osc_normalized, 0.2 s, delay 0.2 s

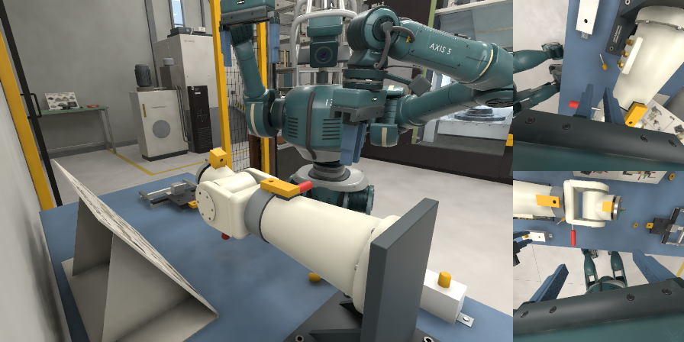R 414 -48 463, 0 0 -100, 0 -100 0, 110. L 467 192 277, 1 -9 -100, 97 -26 4, 18. Base. Camera 969 290 417, -81 -49 -32, -50 86 -4

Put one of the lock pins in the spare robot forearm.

[0.000, 0.000, 0.000, 0.000, 0.000, 0.000, -1.00, -0.128, 0.047, -0.161, -0.181, -0.027, 0.144, 0.42, 0.000, 0.000, 0.000]
